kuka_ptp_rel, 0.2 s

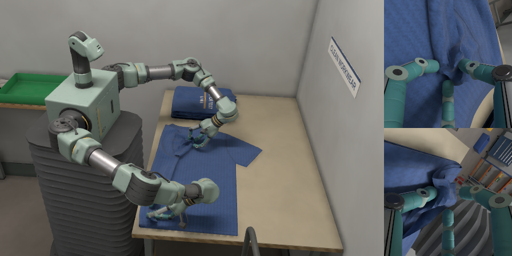R joints 87 27 -118 79 -100 133 -11, 361 -219 842, -82 -13 -55, -55 -8 83, 37, tips 0 -27 146, 23 13 146, -23 13 146. L joints 90 39 -114 79 162 -116 82, 413 262 834, -63 -10 -77, -76 -12 64, 32, tips 0 26 145, 20 -12 145, -20 -11 145. Torso joints 317. Base. Camera 680 -1142 1936, -16 80 -58, 97 22 4

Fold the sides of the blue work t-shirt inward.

R: PTP_REL {A1 0.09, A2 0.13, A3 0.18, A4 -0.08, A5 -0.01, A6 -0.24, A7 -0.15}
R: GRIP(37.7)
R: SET_thumb({thumb_x 0.0, thumb_y -2.8, thumb_z 2.0})
R: SET_index({index_x 4.8, index_y 1.9, index_z 2.0})
R: SET_middle({middle_x -3.9, middle_y 2.9, middle_z 2.0})
L: PTP_REL {A1 0.15, A2 -0.14, A3 -0.05, A4 -0.29, A5 0.28, A6 -0.26, A7 0.00}
L: GRIP(23.7)
L: SET_thumb({thumb_x 0.0, thumb_y 1.2, thumb_z 0.7})
L: SET_index({index_x 2.8, index_y -1.6, index_z 1.2})
L: SET_middle({middle_x -2.5, middle_y -1.7, middle_z 1.2})
